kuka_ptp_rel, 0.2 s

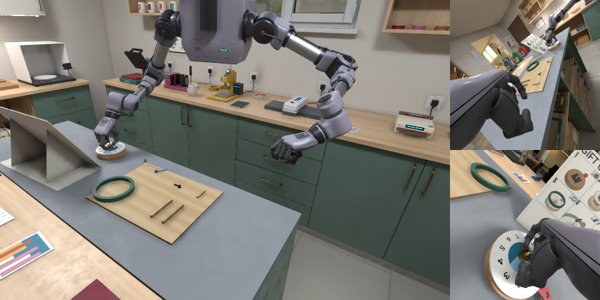R joints -30 33 114 15 -47 23, 339 -409 917, -1 -1 -100, 100 -6 -1, 17, tips 15 24 108, 23 69 109, 5 43 70, -11 40 62, -27 38 57. L joints -17 67 103 120 -53 -78, 379 381 1023, 14 -31 -94, -40 85 -34, 10, tips 15 -29 108, 22 -64 109, 5 -44 74, -11 -40 66, -27 -38 59. Torso joints 775. Base. Camera 1157 434 1453, -84 -28 -46, -33 94 2

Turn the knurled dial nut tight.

R: PTP_REL {A1 0.39, A2 9.82, A3 -1.61, A4 26.29, A5 4.48, A6 -28.53}
R: GRIP(17.0)
R: SET_index({index_x 0.5, index_y -1.1, index_z 0.1})
R: SET_middle({middle_x 0.0, middle_y 0.6, middle_z 1.0})
R: SET_little({little_x -0.5, little_y 0.1, little_z 1.2})
L: GRIP(9.9)
